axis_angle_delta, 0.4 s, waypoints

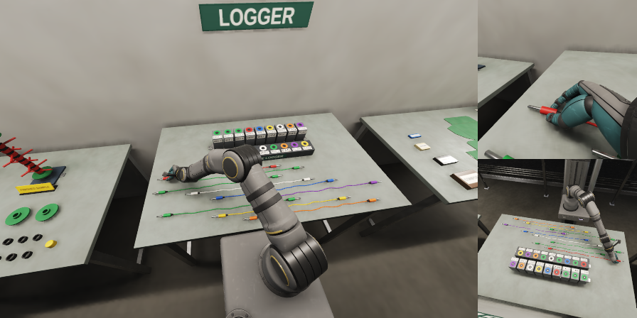R 513 425 860, -6 71 -70, 100 -2 -10, 1, tips 13 30 104, 15 50 105, 5 37 57. Base. Camera 15 147 1545, 63 -10 -77, -16 -99 0

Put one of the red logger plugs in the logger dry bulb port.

position: 0.7 -2.1 4.7; rotation: -0.78 -0.40 0.48 6.6; gripper: 0.0; thumb: 0.1 1.0 -0.3; index: -0.1 -1.0 -0.4; middle: 0.0 0.0 -0.3
base: 0.0 0.0 0.0
